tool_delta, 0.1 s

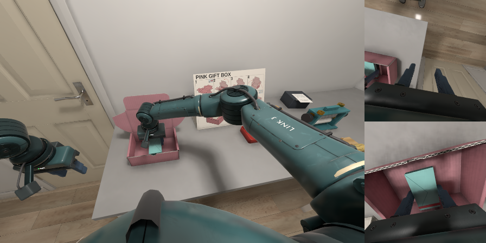R -130 508 392, -2 99 13, -99 0 -15, 57. L -347 403 200, -2 98 17, -99 1 -16, 50. Base. Head -11 43. Camera 555, 0 68 73, 100 0 0

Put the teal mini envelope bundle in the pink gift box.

R501500515500500500494 L500500499 B500500500
